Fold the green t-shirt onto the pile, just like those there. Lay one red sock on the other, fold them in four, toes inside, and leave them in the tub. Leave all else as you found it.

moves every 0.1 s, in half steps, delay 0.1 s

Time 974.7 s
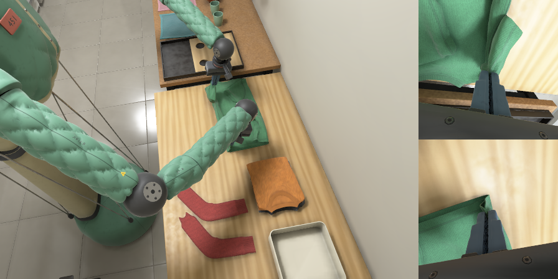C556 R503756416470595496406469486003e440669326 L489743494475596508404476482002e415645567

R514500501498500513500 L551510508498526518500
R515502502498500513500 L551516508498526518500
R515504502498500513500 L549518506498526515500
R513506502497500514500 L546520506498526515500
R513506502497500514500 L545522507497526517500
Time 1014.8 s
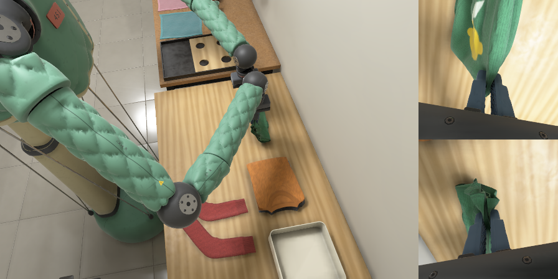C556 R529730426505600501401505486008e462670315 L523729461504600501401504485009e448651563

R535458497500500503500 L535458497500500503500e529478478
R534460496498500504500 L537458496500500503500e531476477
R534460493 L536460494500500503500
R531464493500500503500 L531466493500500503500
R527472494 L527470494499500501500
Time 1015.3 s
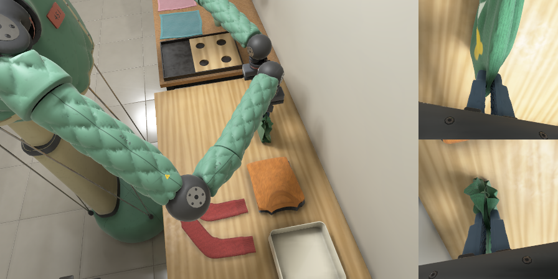C556 R539720425501600500401501485008e468665318 L533719460502600501401502485009e454645559

R521476497499500501500 L521476497499500501500
R516480496499500501500 L516480499
R509486498 L510486499
R504492499
L500496500
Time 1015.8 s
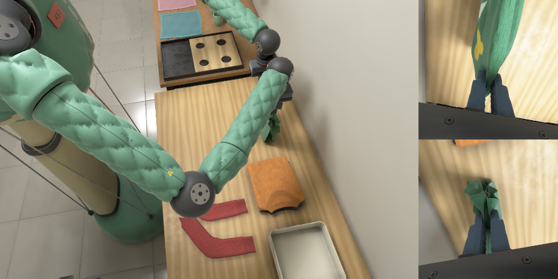C556 R544716423500600500401500485008e471662319 L538715459501600500401501485009e458642556

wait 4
L497496503
hold
L497496503
L497498503
hold
hold
hold
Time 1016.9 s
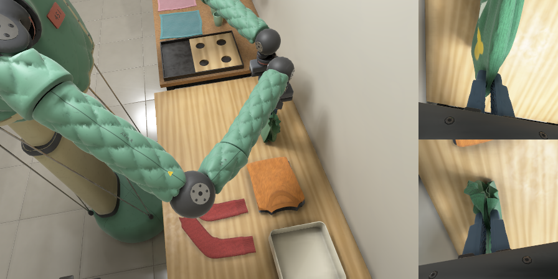C556 R544716423500600500401500485008e471662319 L538715459501600500401501485009e458642556

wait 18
R500494494 L500496497
R503494489 L503496489
R508494482500500497500 L506494480501500499500
R511494476502500496500 L508494476502500496500
R513494469502500496500 L511494471500500494500
R514492468500500494500 L513494467500500494500
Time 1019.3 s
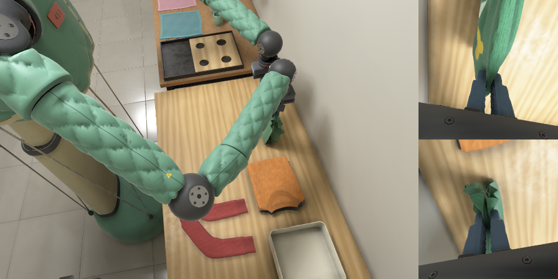C556 R546715420502600501401502485008e470661316 L540714455502600501401502485009e460642553

R517492462500500494500 L514492462500500494500
R520492454500500494500 L517494457502500493500
R522492450502500493500 L519494453502500493500
R523492449500500492500 L519494447502500493500e526498443
R521494446500500492500 L519494447500500492500e526496443
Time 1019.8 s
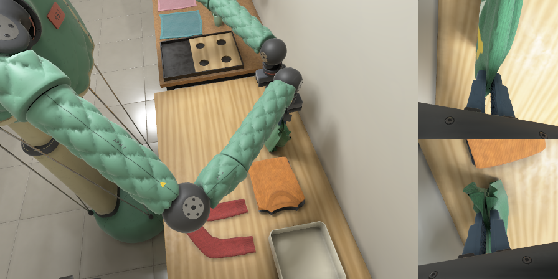C556 R551714408507600502401507485008e468658308 L545713443507600501401507485009e464643543

R521494446500502492500 L519494444500502492500
R519494444500502492500 L518494445500500492500
R519496444500500492500 L518494445500500492500
R519496441502500493500 L518496443502500493500
R519496438502500493500 L518498440502500493500
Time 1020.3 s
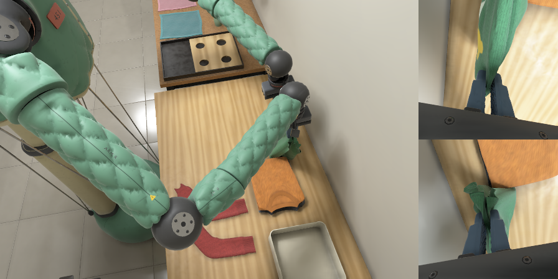C556 R558714391515599502402515486008e462654297 L551713427515599502402515485009e471642527

R519496436500500494500 L518496437502500493500
R519498436499500493500e491484476 L518496437500500492500
R517498438500500492500 L518496437500500492500
R515498440502500493500 L516498441502500493500e516496423
R513498444502500493500 L515498445502500493500e513494425
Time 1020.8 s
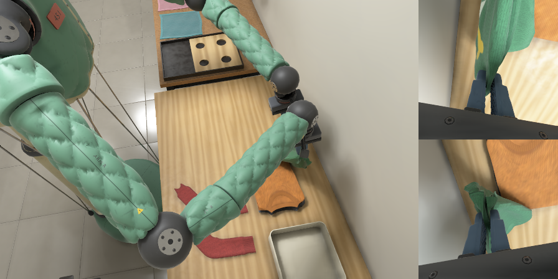C556 R563714375520598503403520486008e458650289 L556713411520598503403520485009e474643514

R512498448502500493500 L512500448500500492500e510498431
R507502455500500492500 L507504455500500492500
R504508461500500489500 L504508463500500489500
R496524469501500486500 L494524470501500486500
R485540475502502485500 L484542477502500485500
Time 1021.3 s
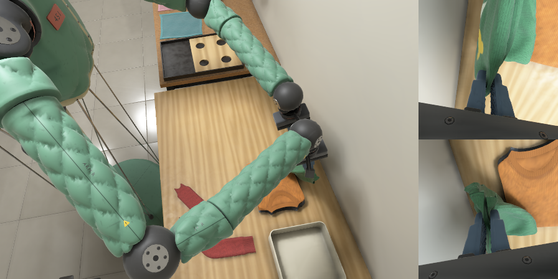C556 R567716362527596505405528486008e452648281 L560715397527596504405528486009e476642501

R478544488502500487500 L478546485502502487500
R473538495502500490500 L475538493502500490500
R473532498500500492500 L473532500502500493500
R473528498500500494500 L473526500500500494500
R475522499500500494500 L475522499500500494500
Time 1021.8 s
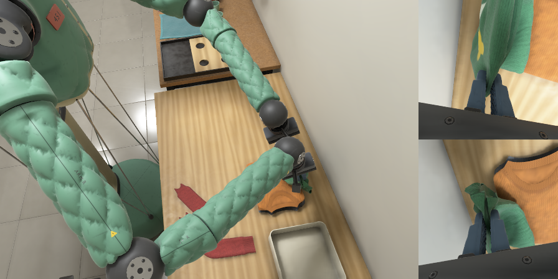C556 R562727358537593506408538486008e444651276 L555726393537593506408538486009e473648498

R479516498 L477518499
R482514498500500497500 L479514498500500497500
R486508499500500497500 L486508499500500497500
R490502501 L490502501
hold
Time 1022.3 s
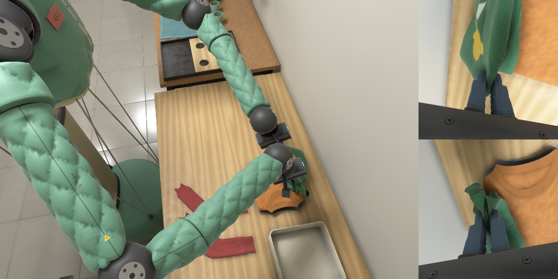C556 R557732357540591506410540486008e440652274 L550732392540591506410541487009e471652499

hold
hold
hold
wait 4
R501488501500500500500 L503488503500500500500e505492482
R507478502500500503500 L507480505500500503500e508486482
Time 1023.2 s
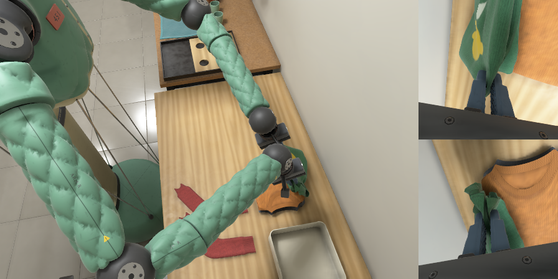C556 R556732357540591506410540486008e440652274 L550732392540591506410540487009e471652499

R513466505500500506500 L513468505498500507500e509484483
R517458506498500507500 L514460506498500507500e512484481
R514452506498500510500 L514452506498500510500e512480483
R513446505497500511500 L511446506498500510500e513476485
R507446505497500514500 L505444506498500513500
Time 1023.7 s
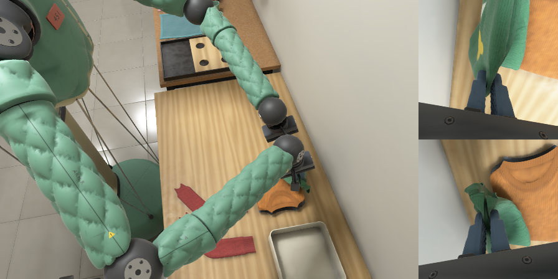C556 R560723358533594505407534486008e444649276 L554722393533594505407534486009e474647500

R503444506498500515500 L500444506498500515500
R498444507498500518500 L498444507498500518500
R498444507496500520500 L498446507496500520500
R498444507496500520500 L497446508496500520500
R495450507497500517500 L494450508498500518500
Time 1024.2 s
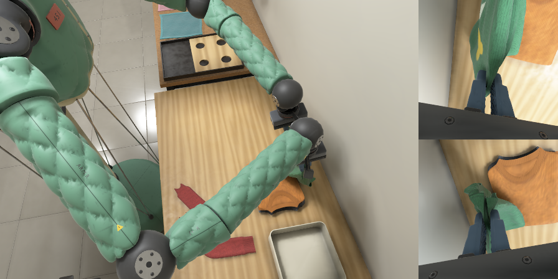C556 R561709359518598503403518485008e451644278 L555708394518598502403518485009e477641500

R494460505498500513500 L495460507498500513500
R496470504498502510500 L496470504500500508500
R496484504 L496484504
R497492503
hold
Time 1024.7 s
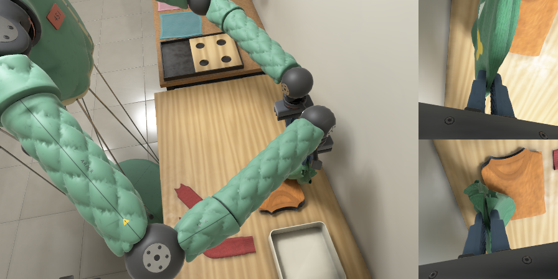C556 R561702360509600502401509486008e456642281 L554701395509600502402509485008e478638500

hold
L497496503499500501500
hold
hold
L496496501
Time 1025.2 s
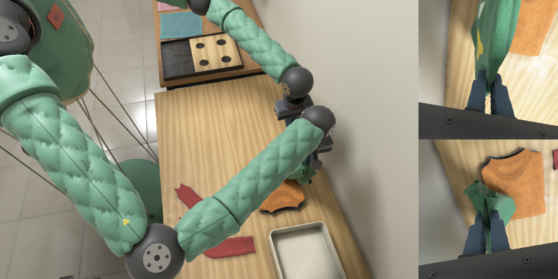C556 R561701360509600502401509486008e456642281 L554701395509600501401509485008e478638501

hold
hold
R497486503 L497486506
R497476506499500501500 L497476508
R497464511498500504500 L497464511500500503500
R497458517 L495460515500500506500e507480493
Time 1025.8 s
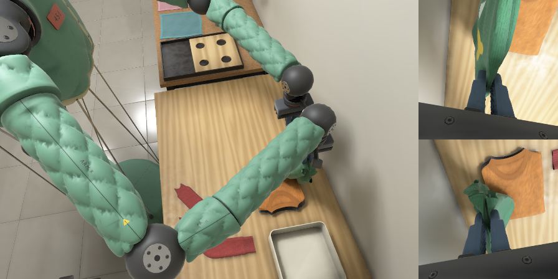C556 R561699360508600501401508486008e456641281 L554699396509600501401509485008e478637501

R493464522498500504500 L493466522
R492476529500500506500 L492476532498500504500
R490484542 L490484545
R487488553500500503500 L487490553500500503500
R483492564 L483492564501500504500
